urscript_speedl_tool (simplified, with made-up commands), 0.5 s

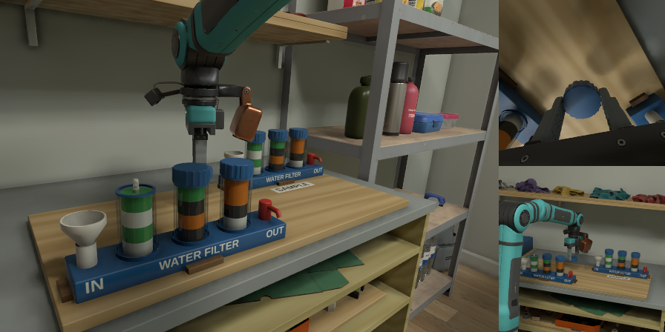R -90 166 617, 1 100 1, -23 0 97, 49. Camera 267, 1 25 97, 100 -5 0

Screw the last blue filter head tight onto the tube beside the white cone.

speedl(in_tool([0.095, -0.165, -0.110, 0.01, 0.01, -0.66]), a=5)
rq_move(160)
